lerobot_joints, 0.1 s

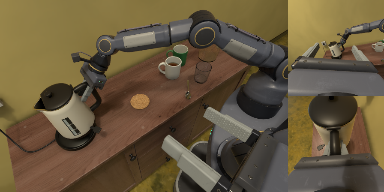R joints -34 77 -14 32 29 49 129, 660 245 998, 27 63 -73, 92 -39 0, 24. L joints 45 -52 -25 130 59 78 59, 221 322 1263, 97 -24 -7, -24 -89 -39, 110. Torso joints 518. Camera 211 463 1498, 37 -52 -77, -85 -53 -5
{"right_j1.pos": -34.4, "right_j2.pos": 76.6, "right_j3.pos": -14.2, "right_j4.pos": 32.4, "right_j5.pos": 29.0, "right_j6.pos": 49.0, "right_j7.pos": 129.1, "right_grip.pos": 21, "left_j1.pos": 45.4, "left_j2.pos": -52.1, "left_j3.pos": -25.5, "left_j4.pos": 129.5, "left_j5.pos": 59.2, "left_j6.pos": 78.3, "left_j7.pos": 58.7, "left_grip.pos": 100, "t1.pos": 518.2}

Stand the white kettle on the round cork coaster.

{"right_j1.pos": -33.7, "right_j2.pos": 70.3, "right_j3.pos": -11.5, "right_j4.pos": 44.3, "right_j5.pos": 31.1, "right_j6.pos": 42.0, "right_j7.pos": 124.2, "right_grip.pos": 0, "left_j1.pos": 45.3, "left_j2.pos": -49.9, "left_j3.pos": -24.1, "left_j4.pos": 130.4, "left_j5.pos": 60.4, "left_j6.pos": 75.7, "left_j7.pos": 57.6, "left_grip.pos": 64, "t1.pos": 518.8}
